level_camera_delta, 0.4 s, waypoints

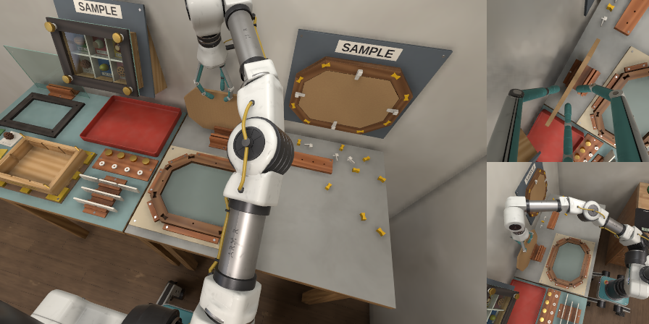R -74 533 619, 4 99 16, -25 16 -95, 40, tips 0 -26 199, 23 13 199, -23 13 200. Base. Camera 1583, 1 84 55, 100 -1 0

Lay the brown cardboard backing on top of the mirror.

R500509500499499500500t500500500i500500500m500500499 B500500500
